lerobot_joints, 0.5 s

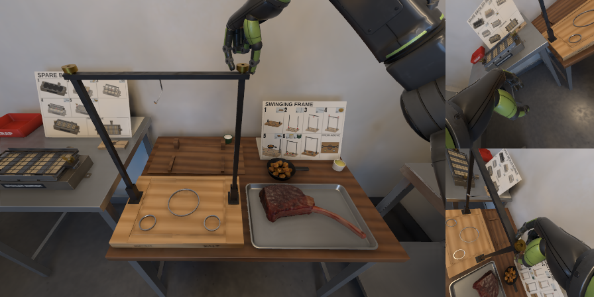R joints 109 19 -65 67 87 -89 12, 554 -42 1300, 1 -1 -100, 77 63 0, 18, tips 6 23 124, 24 68 125, 7 44 70, -10 42 61, -21 41 56. L joints 90 138 -89 114 104 -57 -23, 180 579 1024, -2 -1 -100, -100 -9 2, 42, tips 15 -18 124, 24 -75 125, 7 -76 125, -10 -40 66, -22 -39 60. Torso joints 458. Base. Head 0 41. Camera 106 2 1436, 76 0 -65, 0 -100 0
{"right_j1.pos": 109.0, "right_j2.pos": 18.6, "right_j3.pos": -64.7, "right_j4.pos": 67.4, "right_j5.pos": 86.6, "right_j6.pos": -89.3, "right_j7.pos": 12.2, "right_grip.pos": 19, "right_thumb_x.pos": 6.0, "right_thumb_y.pos": 23.0, "right_thumb_z.pos": 124.0, "right_index_x.pos": 23.8, "right_index_y.pos": 68.3, "right_index_z.pos": 124.8, "right_middle_x.pos": 6.5, "right_middle_y.pos": 44.1, "right_middle_z.pos": 69.7, "right_ring_x.pos": -9.9, "right_ring_y.pos": 42.2, "right_ring_z.pos": 61.4, "right_little_x.pos": -21.4, "right_little_y.pos": 40.9, "right_little_z.pos": 56.2, "left_j1.pos": 89.9, "left_j2.pos": 137.9, "left_j3.pos": -88.9, "left_j4.pos": 113.6, "left_j5.pos": 104.3, "left_j6.pos": -57.3, "left_j7.pos": -22.8, "left_grip.pos": 44, "left_thumb_x.pos": 15.2, "left_thumb_y.pos": -18.3, "left_thumb_z.pos": 124.4, "left_index_x.pos": 23.9, "left_index_y.pos": -75.2, "left_index_z.pos": 125.4, "left_middle_x.pos": 6.6, "left_middle_y.pos": -75.6, "left_middle_z.pos": 125.2, "left_ring_x.pos": -10.1, "left_ring_y.pos": -40.5, "left_ring_z.pos": 66.0, "left_little_x.pos": -21.6, "left_little_y.pos": -38.9, "left_little_z.pos": 59.7, "t1.pos": 457.9, "forward.pos": 0.0, "left.pos": 0.0, "turn_left.pos": 0.0, "pan.pos": -0.1, "tilt.pos": 40.6}

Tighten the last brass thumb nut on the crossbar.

{"right_j1.pos": 109.1, "right_j2.pos": 18.5, "right_j3.pos": -64.8, "right_j4.pos": 67.4, "right_j5.pos": 86.5, "right_j6.pos": -89.3, "right_j7.pos": 12.3, "right_grip.pos": 0, "right_thumb_x.pos": 6.3, "right_thumb_y.pos": 39.1, "right_thumb_z.pos": 123.6, "right_index_x.pos": 26.4, "right_index_y.pos": 51.0, "right_index_z.pos": 122.3, "right_middle_x.pos": 6.5, "right_middle_y.pos": 44.1, "right_middle_z.pos": 69.3, "right_ring_x.pos": -9.9, "right_ring_y.pos": 42.2, "right_ring_z.pos": 61.4, "right_little_x.pos": -21.8, "right_little_y.pos": 40.9, "right_little_z.pos": 55.9, "left_j1.pos": 90.0, "left_j2.pos": 137.8, "left_j3.pos": -88.9, "left_j4.pos": 113.5, "left_j5.pos": 104.4, "left_j6.pos": -57.3, "left_j7.pos": -22.9, "left_grip.pos": 44, "left_thumb_x.pos": 15.0, "left_thumb_y.pos": -18.4, "left_thumb_z.pos": 124.4, "left_index_x.pos": 24.2, "left_index_y.pos": -74.9, "left_index_z.pos": 125.3, "left_middle_x.pos": 6.4, "left_middle_y.pos": -76.4, "left_middle_z.pos": 125.1, "left_ring_x.pos": -10.2, "left_ring_y.pos": -40.1, "left_ring_z.pos": 65.6, "left_little_x.pos": -21.0, "left_little_y.pos": -38.9, "left_little_z.pos": 59.1, "t1.pos": 457.9, "forward.pos": -0.1, "left.pos": 0.1, "turn_left.pos": 0.0, "pan.pos": -0.1, "tilt.pos": 40.6}
